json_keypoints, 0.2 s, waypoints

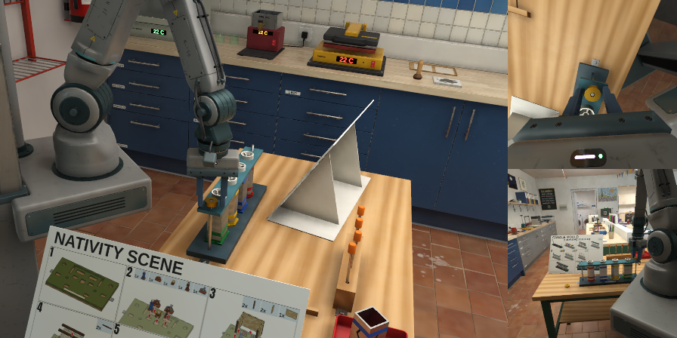R 253 -263 152, 1 0 -100, -86 51 -1, 39. Base. Camera -243 -1072 714, 54 71 -45, 82 -57 8
{"arm": {"points": [252.5, -262.5, 271.8, 278.6, -277.9, 152.0, 228.0, -247.8, 151.6]}, "base": [0.0, 0.0, 0.000]}

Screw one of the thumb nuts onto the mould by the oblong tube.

{"arm": {"points": [252.6, -261.9, 271.7, 282.8, -263.2, 151.9, 223.9, -262.5, 151.6]}}
